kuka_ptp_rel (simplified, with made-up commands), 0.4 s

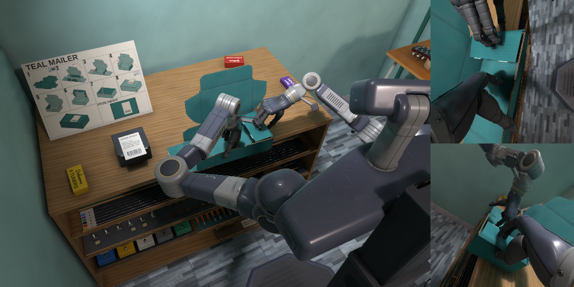R joints 31 56 -56 78 95 -77 -55, 509 -22 906, 1 36 -93, 4 93 36, 29, tips 15 24 124, 23 67 125, 6 69 125, -10 40 65, -22 39 59. L joints 36 80 -83 89 79 -83 5, 483 130 869, -27 29 -92, -64 66 39, 96, tips 15 13 123, 23 -101 126, 7 -101 127, -10 -40 66, -22 -39 60. Torso joints 498. Base. Camera -250 533 1839, 60 -28 -75, -41 -91 1

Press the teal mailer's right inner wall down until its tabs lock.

R: PTP_REL {A1 -0.24, A2 0.35, A3 -0.50, A4 -0.39, A5 -0.89, A6 -0.09, A7 0.01}
R: GRIP(8.9)
R: SET_thumb({thumb_x -0.6, thumb_y -0.4, thumb_z -0.1})
R: SET_index({index_x 0.1, index_y -0.1, index_z 0.3})
R: SET_middle({middle_x 0.1, middle_y 0.3, middle_z 0.7})
R: SET_ring({ring_x 0.0, ring_y 0.0, ring_z -2.7})
R: SET_little({little_x 0.3, little_y 0.7, little_z -2.7})
L: PTP_REL {A1 -0.05, A2 -0.01, A3 -0.01, A4 -0.10, A5 0.01, A6 0.01, A7 -0.05}
L: GRIP(95.8)
L: SET_thumb({thumb_x -0.1, thumb_y -0.9, thumb_z 0.2})
L: SET_middle({middle_x -0.2, middle_y -3.8, middle_z -2.1})
